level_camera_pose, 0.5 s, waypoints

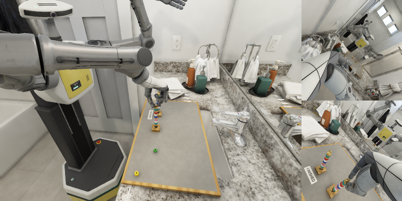R 17 347 496, 0 100 -1, 96 0 29, 3, tips 16 36 134, 17 64 136, 7 47 80, -11 43 71. L 111 -39 835, 26 20 -95, -88 -35 -32, 104, tips 9 10 133, 25 -112 135, 7 -113 135, -11 -113 131. Base. Camera 512, -1 55 83, 100 2 0
R504587374500600499596500529003t500500500i500500500m500500500r500500500 L528490459526520405412465468104t500500500i500500500m500500500r500500500 B500500500

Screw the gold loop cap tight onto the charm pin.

R504587374500600501596500528000t501507499i501490499 L528490459526519405412465468104
